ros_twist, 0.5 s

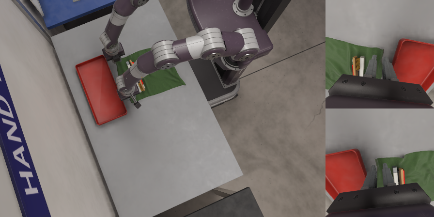R 531 -98 45, 1 0 -100, -100 -1 -1, 20. L 534 112 44, 0 0 -100, 100 1 0, 20. Base. Camera 514 528 1462, -7 -21 -98, -93 38 -1

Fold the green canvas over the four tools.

right_twist: {linear: {x: 0.006, y: -0.003, z: -0.048}, angular: {x: 0.00, y: 0.00, z: 0.00}}
right_gripper: {position: 0.020}
left_twist: {linear: {x: 0.007, y: 0.004, z: -0.048}, angular: {x: 0.00, y: 0.00, z: 0.00}}
left_gripper: {position: 0.020}
cmd_vel: {linear: {x: 0.000, y: 0.000}, angular: {z: 0.000}}
